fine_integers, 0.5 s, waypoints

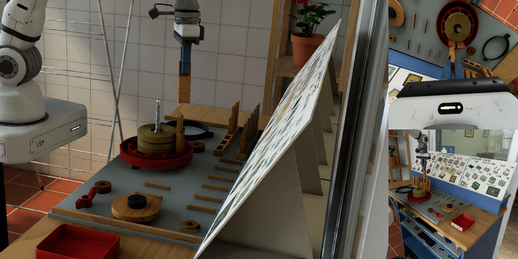R 515 145 295, 1 1 -100, -62 79 0, 7. Base. Camera 1111 -1098 604, -39 86 -33, 90 43 6
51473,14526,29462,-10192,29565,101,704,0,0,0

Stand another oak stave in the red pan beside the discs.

50512,9639,22852,-16305,26810,-33,4,10,1,1
